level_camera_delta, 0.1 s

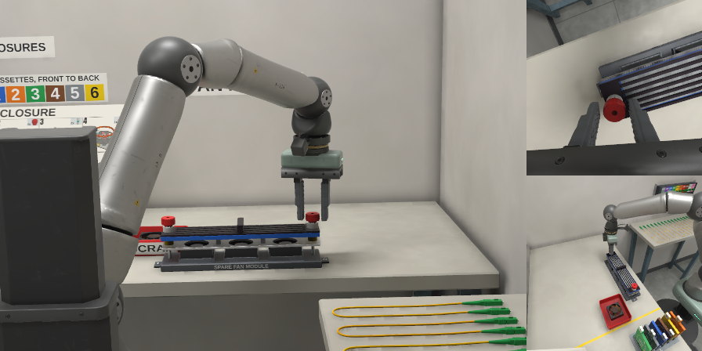R 85 406 1629, 0 100 0, -97 0 23, 35. Camera 501, 0 20 98, 100 2 0

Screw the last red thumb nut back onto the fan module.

R500500500500445500500
